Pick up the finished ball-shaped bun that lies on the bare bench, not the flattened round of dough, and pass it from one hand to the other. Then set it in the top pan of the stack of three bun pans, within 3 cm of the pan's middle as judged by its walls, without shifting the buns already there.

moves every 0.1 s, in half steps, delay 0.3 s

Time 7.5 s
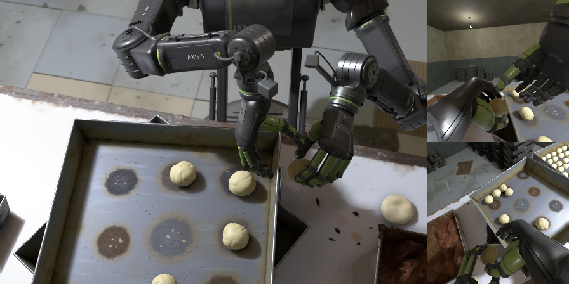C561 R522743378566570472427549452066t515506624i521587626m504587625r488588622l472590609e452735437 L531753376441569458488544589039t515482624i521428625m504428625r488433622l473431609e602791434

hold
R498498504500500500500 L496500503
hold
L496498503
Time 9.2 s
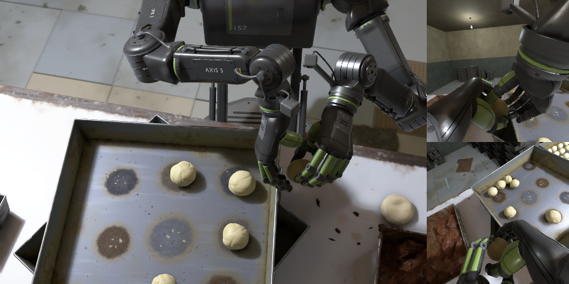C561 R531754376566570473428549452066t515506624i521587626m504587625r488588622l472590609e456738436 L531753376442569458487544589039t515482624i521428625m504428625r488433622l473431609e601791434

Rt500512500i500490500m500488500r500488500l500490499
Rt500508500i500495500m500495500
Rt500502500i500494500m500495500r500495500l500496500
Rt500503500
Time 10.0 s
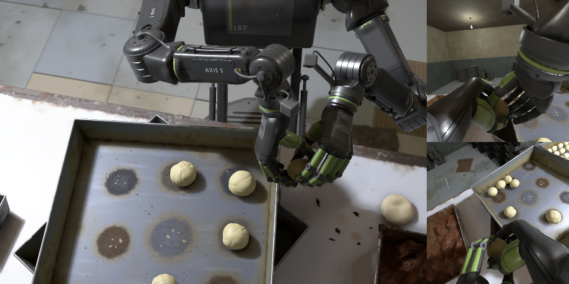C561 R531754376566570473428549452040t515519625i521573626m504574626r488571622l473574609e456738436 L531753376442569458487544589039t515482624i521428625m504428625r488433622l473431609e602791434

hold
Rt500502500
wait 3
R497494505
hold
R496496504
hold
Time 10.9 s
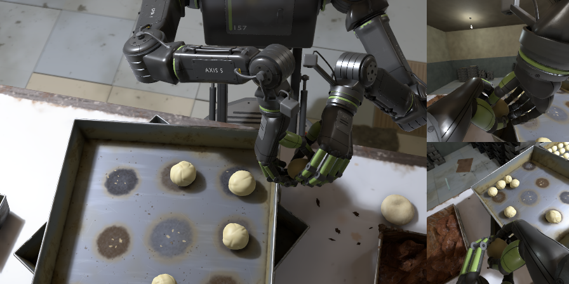C561 R531754376566570473428549452039t515519624i521572625m504574625r488568622l473569609e456738436 L531753376442569458487544589039t515482624i521428625m504428625r488433622l473431609e602791434

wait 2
Lt499500500i500498500m500498500r500497500l499497501
Lt500504500i500493501m500493500r500490500l499490501
Lt500507500i500489500m500489500r500485500l500485501
Lt500507500i500490500m500490500r500486500l501489500
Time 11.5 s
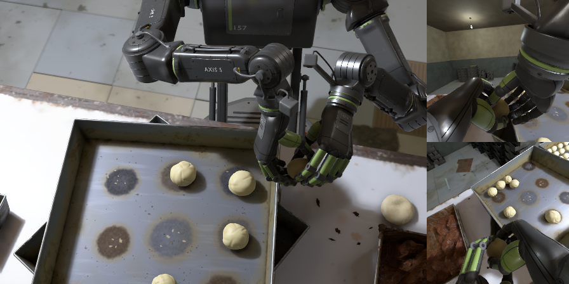C561 R530754376566570473428549452039t516519624i521572625m504574625r488568622l473569609e456738436 L531753376442569458487544589040t515483624i521428625m504428625r488433622l473431609e602791434

Ll501493499
Ll500496499
hold
hold
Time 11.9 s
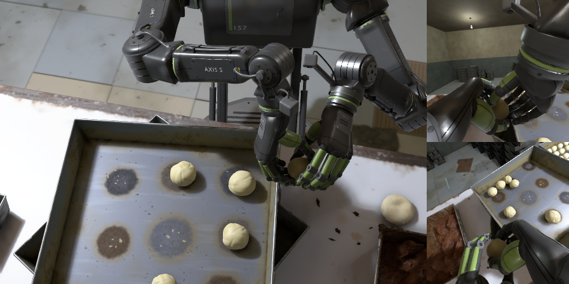C561 R531754376566570473428549452038t515519624i521572625m504573625r488568622l473569609e456738436 L531753376442569458487544589058t515490625i521417625m504417625r487417622l473416610e602791434

L508486511
L520472519
R482500500498500504500 L528462525
R460504495495500506500 L531460527
R444508492492502507500 L531458527
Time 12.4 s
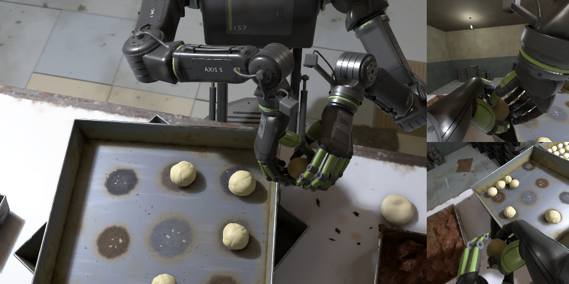C561 R530754376566570473428549452038t515519624i521572625m504573625r488568622l473569609e456738436 L532752377442569458487544589060t515491624i521416625m504416625r487416622l473413609e603789434

R437510488491502509500 L533454528t500503500i500497500m500497500r500496500l500497500
R427512485489502512500 L533454528t500511500i500489500m500489500r500488500l500490497
R416516484488502514500e441506510 L533454528r500489500
R408516483487502516500 L523468521
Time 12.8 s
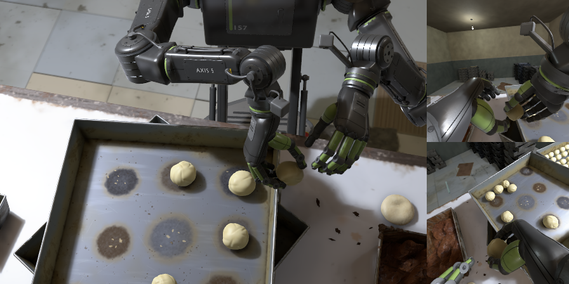C561 R522755374562572469425544450038t515519624i521572625m504573625r488568622l473569609e448740436 L539743382442569457487544589060t515491624i521416625m504416625r487416622l473413609e608783435

R402516482487500518500
R398520480487500518500 Ll500500501
R399520478485502517500
R403522480486502515500e438518525
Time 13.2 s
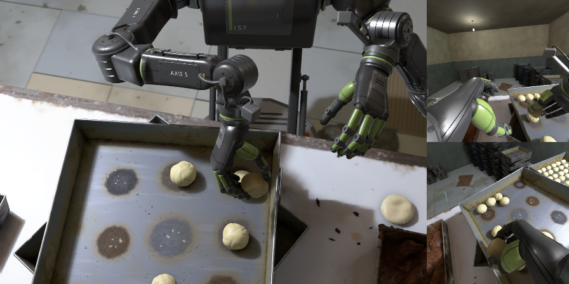C561 R503759370554575462420530448038t515519624i521572625m504573625r488568622l473569609e434742439 L546736387441569457487544589081t515501625i521406625m504406625r487405622l473404606e610779436

R403526483487502516500e441516528
R408530483487502516500e446522527
R414536484487502516500e452530525
R432542488489502512500e463528520
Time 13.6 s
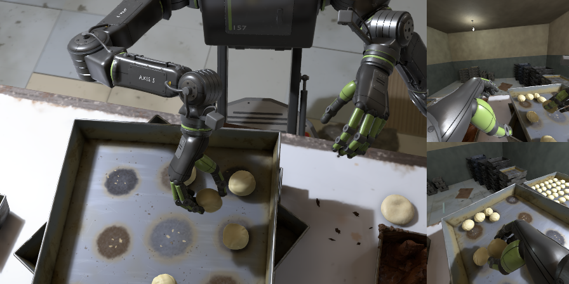C561 R481764365544577453417515446038t515519624i521572625m504573625r488568622l473569609e420746445 L545736387441569458487544589081t515502624i521405625m504405625r487404622l473405607e610779436

R454550493494502508500e472528515
R479548498e486524506 Le493504496
R495540502
R501532503
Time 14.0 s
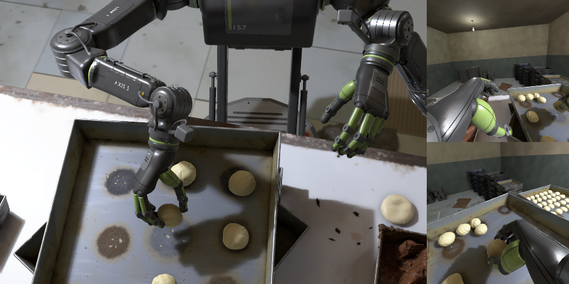C561 R464774361535577447416501446038t515519624i521572625m504573625r488568622l473569609e411752450 L545736387442569458487544589081t515502624i521405625m504405625r487404622l473406607e610779436

R501524503
R501516503
hold
hold
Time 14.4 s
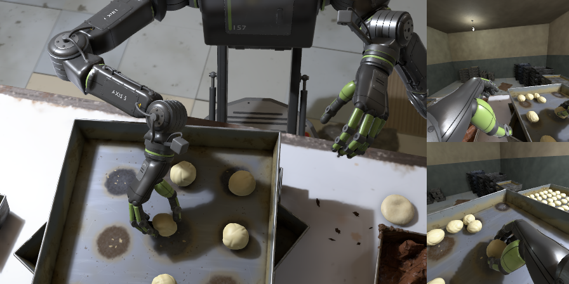C561 R462782361534577446415500447038t515519624i521572625m504573625r488568622l473569609e410756450 L545736387442569458487544589081t515502624i521405625m504405625r487404622l473406607e610779435

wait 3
L502498501
hold
hold
R499498502498500499500
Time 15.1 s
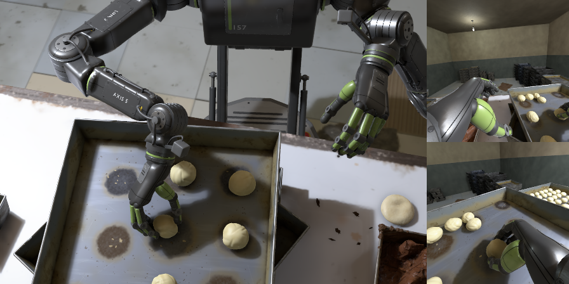C561 R462784361534577446415500447038t516519624i521572625m504573625r488567622l473569609e410756450 L545736387442569458487544589081t515502624i521405625m504405625r487404622l473406607e610779435

hold
Rm500500501r500501500l500501500
Rt500497500i500504500m500504500r500507500l500506501
Rt499492500i500510500m500509500r500513500l500513501
Rt500490500i500512500m500511500l500515500 L500496504
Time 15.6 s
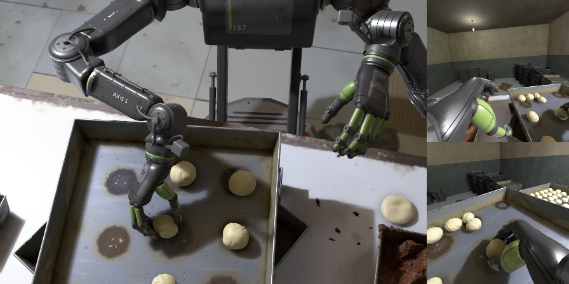C561 R462784360534577446415500447038t515519624i521572625m504573625r488567622l473569609e410756450 L546736386442569458487544589081t515502624i521405625m504405625r487404622l473406607e610779435

Rt500492500r500509500l499510499
Rr500511500l500506499
Rr500511500
Rr499509500
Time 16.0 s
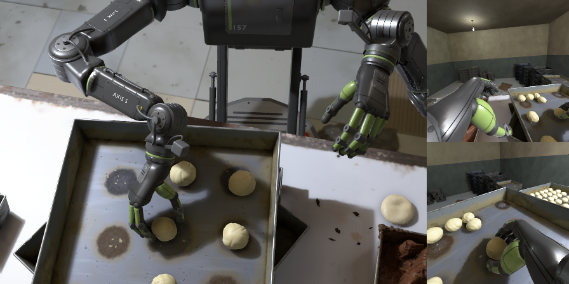C561 R462784360534577446415500447058t515511624i521583625m504584625r488579622l472585610e410757450 L546736387441569458487544589081t515502624i521405625m504405625r487404622l473406607e610779435

R500492504
R496476507
R494460512t500491500i500509500m500509500r500506500l500507498
R492452516t500489500i500511500m500511500r500506500l500509497 L501498503
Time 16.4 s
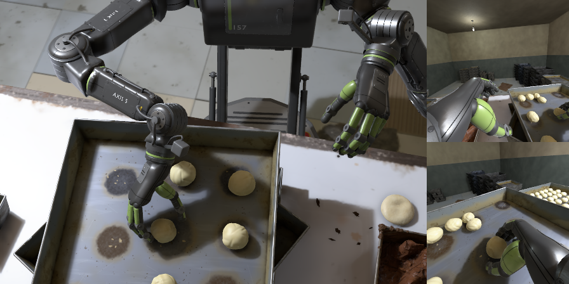C561 R462783361534577446415500447061t515509624i521584625m504585626r487590622l472588609e410756450 L546736387441569458487544589081t515502624i521405625m504405625r487404622l473406607e610779435

R490450520e495472511
R486442522i500504500l500504499
R484436528
R482434531
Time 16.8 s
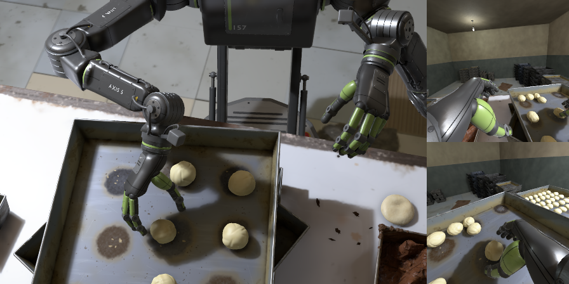C561 R461774363534577446415500447080t515499624i521594625m504595626r487596622l472596607e408752452 L546736387442569458487544589081t515502624i521405625m504405625r487404622l473406607e610779435

R481434533
R482436531
R485448526
R491472513
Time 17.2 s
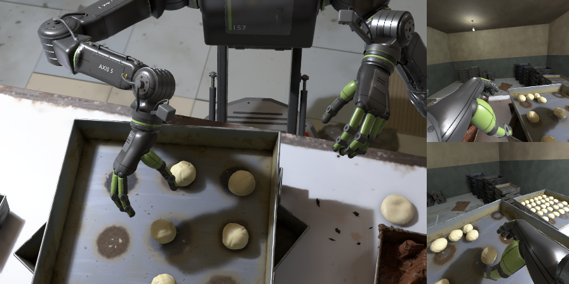C561 R457761370534577446415500447083t515498624i521596625m504596626r487597622l473596607e405747456 L546736387442569458487544589081t515502624i521405625m504405625r487404622l473406607e610779435

hold
hold
hold
hold
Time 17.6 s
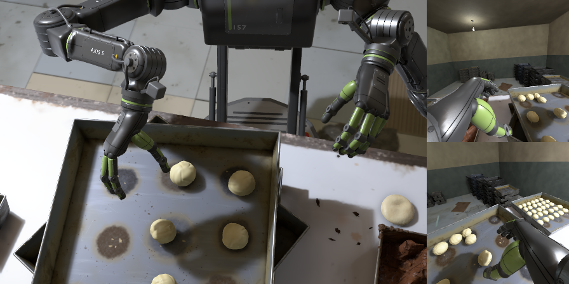C561 R454754373534577446415500447083t515498624i521596625m504596626r487597622l473595607e404745458 L546736387442569458487544589081t515502624i521405625m504405625r487404622l473406607e610779435

R502498505
R503498504
hold
hold
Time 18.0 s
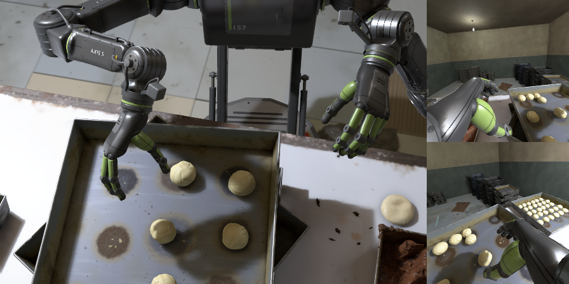C561 R455754373534577446415500447083t515498624i521596625m504596626r487597622l473595607e404745458 L546736387442569458487544589081t515502624i521405625m504405625r487404622l473406607e610779435

hold
R501498503
hold
hold
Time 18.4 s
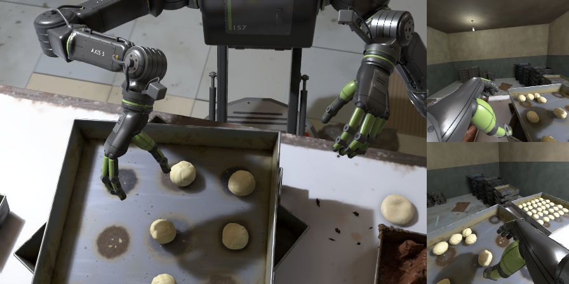C561 R455754372534577446415500447083t515498624i521596625m504596626r487597622l473595607e405745458 L546736387442569458487544589081t515502624i521405625m504405625r487404622l473406607e610779435

hold
hold
R501498503
hold
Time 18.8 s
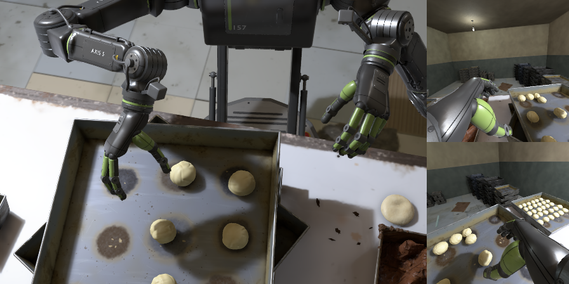C561 R455754373534577446415500447083t515498624i521596625m504596626r487597622l473595607e405745458 L546736387442569458487544589081t515502624i521405625m504405625r487404622l473406607e610779435

done
